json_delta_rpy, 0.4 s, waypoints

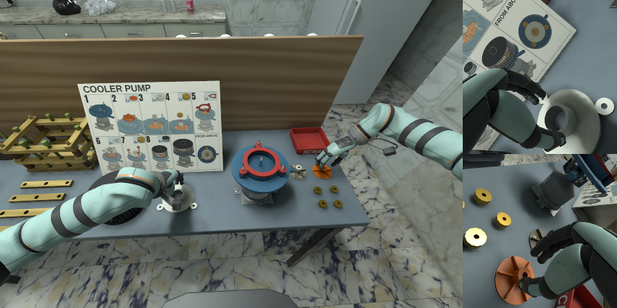R 523 -349 48, 0 1 -100, -10 99 1, 30, tips 13 18 104, 20 61 105, 6 61 105. L 442 149 47, 0 0 -100, -99 17 0, 51, tips 13 -8 105, 20 -71 105, 5 -71 105. Base. Head -2 41. Camera 150 -5 551, 65 -3 -76, -4 -100 0

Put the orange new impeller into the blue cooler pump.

{"right": {"position": {"x": 4.6, "y": -0.3, "z": -8.2}, "rotation": {"roll": -0.3, "pitch": 0.0, "yaw": 0.0}, "thumb": {"thumb_x": 0.2, "thumb_y": -0.8, "thumb_z": 0.0}, "index": {"index_x": 0.1, "index_y": -0.7, "index_z": 0.0}, "middle": {"middle_x": 0.0, "middle_y": 0.1, "middle_z": 0.0}}, "left": {"position": {"x": 0.1, "y": 0.5, "z": -0.1}, "thumb": {"thumb_x": -0.2, "thumb_y": 0.1, "thumb_z": 0.0}, "index": {"index_x": 0.0, "index_y": -0.2, "index_z": 0.0}, "middle": {"middle_x": 0.0, "middle_y": -0.2, "middle_z": 0.0}}, "base": {"forward": 0.0, "left": -0.1, "turn_left": 0.0}}
